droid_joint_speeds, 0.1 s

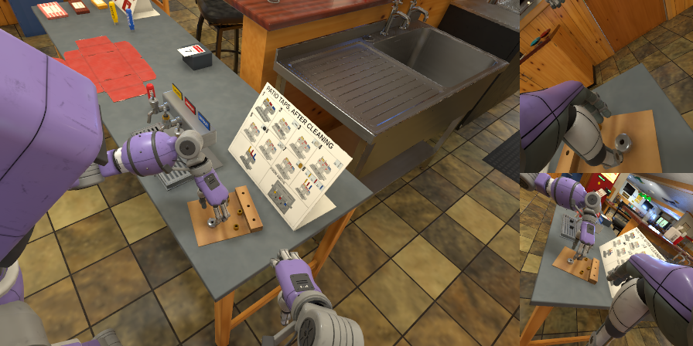R joints 65 57 -20 113 92 -75 -23, 478 -198 229, 8 16 -98, 48 86 18, 96, tips 15 -12 123, 21 106 124, 4 106 125, -12 107 122. L joints 68 34 -35 89 77 -82 -50, 518 131 72, 0 0 -100, -16 99 0, 53, tips 15 -13 125, 23 -81 126, 6 -80 125, -10 -40 66. Torso joints 413. Base. Camera 245 -324 857, 47 48 -75, 79 -61 10

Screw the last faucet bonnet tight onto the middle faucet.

[0.00, 0.00, 0.00, 0.00, 0.00, 0.00, 0.00, 0.00, 0.000, 0.000, 0.000, 0.000, 0.000, 0.000, 0.000, 0.000, 0.000, 0.000, 0.000, 0.000, -0.02, 0.00, 0.00, -0.01, -0.01, 0.02, -0.02, 0.49, 0.000, 0.000, 0.000, 0.000, 0.000, 0.000, 0.000, 0.000, 0.000, 0.000, 0.000, 0.000, 0.000, 0.000, 0.000, 0.00]
